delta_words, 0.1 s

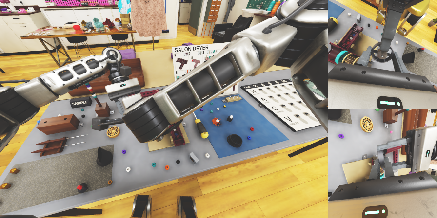R -101 295 243, -34 71 62, -34 -71 62, 13. L -112 310 263, 34 71 -62, -88 0 -48, 57. Base. Head 1 47. Camera 456, 0 73 68, 100 0 0

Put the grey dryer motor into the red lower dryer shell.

R right 0 tipaway 0 close 6 L right 0 close 6 B500500500
